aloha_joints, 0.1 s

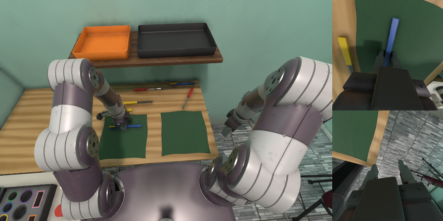R joints 34 -7 45 113 1 29 -62, 287 -337 874, 1 0 -100, 47 -88 0, 60. L joints -1 30 28 102 0 20 -91, 412 185 777, -1 0 -100, -100 3 1, 24. Torso joints 633. Base. Head -6 56. Camera 12 -8 1497, 55 -5 -83, -10 -100 0
[-0.009, 0.528, 0.497, 1.789, 0.001, 0.340, -1.590, 0.26, 0.585, -0.118, 0.780, 1.971, 0.013, 0.501, -1.090, 0.64, 0.633, 0.000, 0.000, 0.000, -0.099, 0.980]

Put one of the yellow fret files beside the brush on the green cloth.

[-0.008, 0.509, 0.485, 1.794, 0.000, 0.367, -1.590, 0.29, 0.586, -0.119, 0.780, 1.971, 0.013, 0.501, -1.091, 0.64, 0.633, 0.000, 0.000, 0.000, -0.097, 0.979]
